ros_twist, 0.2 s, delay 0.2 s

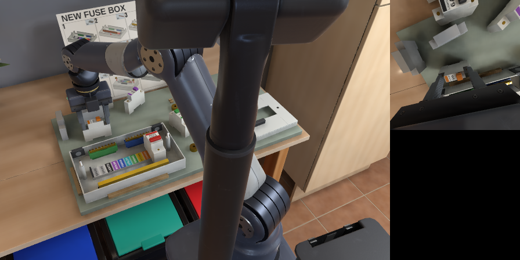R 526 264 80, 0 0 -100, 4 -100 0, 58. Camera -290 292 806, 66 -28 -70, -36 -93 3

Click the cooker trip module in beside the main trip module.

twist: {linear: {x: -0.002, y: 0.001, z: -0.005}, angular: {x: 0.00, y: 0.00, z: 0.00}}
gripper: {position: 0.019}
